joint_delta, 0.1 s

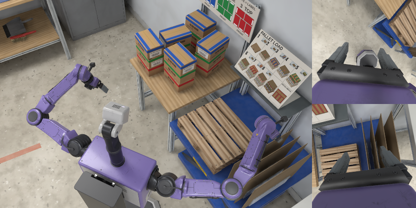R joints 126 76 73 74 47 94 2, 564 -635 388, 47 -32 -82, -57 -82 0, 92. L joints 142 86 68 115 68 114 -8, 446 362 389, 34 -19 -92, -7 -98 18, 89. Torso joints 684. Base. Camera -400 -431 1705, 54 27 -80, 43 -90 -2

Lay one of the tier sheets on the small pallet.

R492513497518501487515488 L500500500500500500500483 B500500500
